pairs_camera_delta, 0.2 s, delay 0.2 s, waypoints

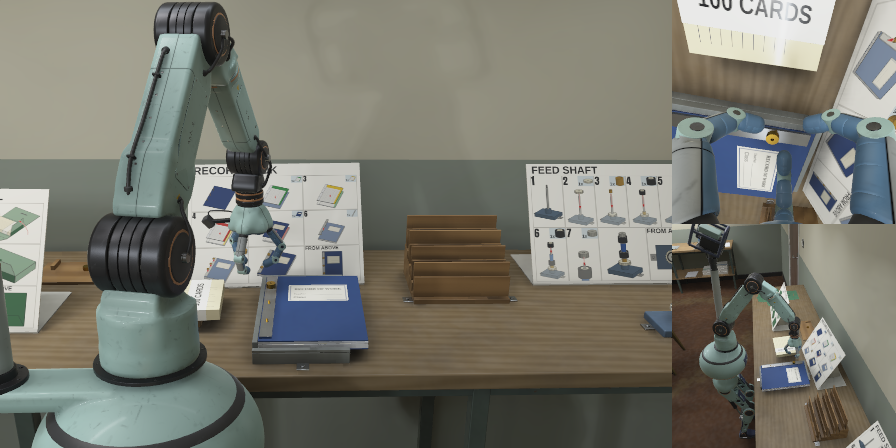R -184 97 1466, 0 94 33, 29 -31 90, 46, tips 0 -32 133, 27 15 132, -26 15 132. Base. Camera 683, 1 -94 -34

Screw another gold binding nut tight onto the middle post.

position x=-97 y=-21 z=+21 rotation rx=-1.4 ry=-14.1 rz=-5.1 grip=+1 thumb thumb_x=+0 thumb_y=+0 thumb_z=+0 index index_x=+0 index_y=+0 index_z=+0 middle middle_x=+0 middle_y=+0 middle_z=+0 | base forward=+0 left=+1 turn_left=+0.0
